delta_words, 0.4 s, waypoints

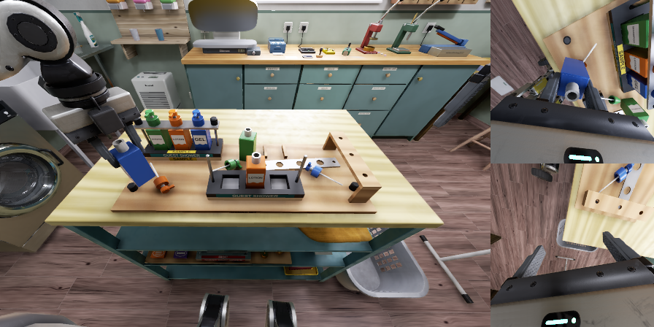R 373 151 200, 0 100 0, -43 0 90, 110. L -254 238 259, 0 100 0, 60 0 80, 45. Base. Head 5 46. Camera 393, 0 72 70, 100 0 0

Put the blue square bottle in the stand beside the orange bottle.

R right 0 tipaway 0 L right 44 up 76 away 1 tipaway 0 close 4 B500500500
